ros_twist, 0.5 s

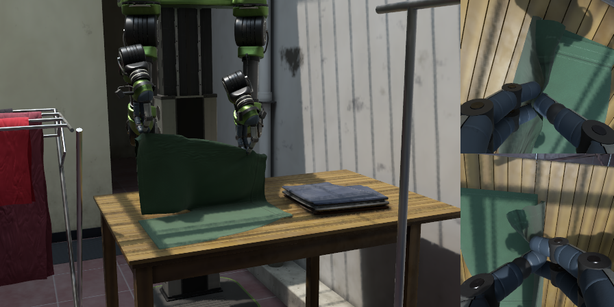R 443 -308 1100, 0 1 -100, -98 -18 0, 0, tips 0 0 143, 12 2 146, -12 1 145. L 434 52 1005, 0 0 -100, 97 26 0, 0, tips 0 4 146, 12 -6 147, -12 -6 147. Base. Camera 2100 -666 1328, -92 36 -18, 37 93 -1

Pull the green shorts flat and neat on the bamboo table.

right_twist: {linear: {x: 0.067, y: -0.001, z: -0.048}, angular: {x: 0.00, y: 0.00, z: 0.00}}
right_gripper: {position: 0.000}
right_thumb: {thumb_x: 0.000, thumb_y: 0.000, thumb_z: 0.000}
right_index: {index_x: 0.000, index_y: 0.000, index_z: 0.000}
right_middle: {middle_x: 0.000, middle_y: 0.000, middle_z: 0.000}
left_twist: {linear: {x: 0.052, y: -0.001, z: -0.034}, angular: {x: 0.00, y: -0.01, z: 0.04}}
left_gripper: {position: 0.000}
left_thumb: {thumb_x: 0.000, thumb_y: 0.000, thumb_z: 0.000}
left_index: {index_x: 0.000, index_y: 0.000, index_z: 0.000}
left_middle: {middle_x: 0.000, middle_y: 0.000, middle_z: 0.000}
cmd_vel: {linear: {x: 0.000, y: 0.000}, angular: {z: 0.000}}
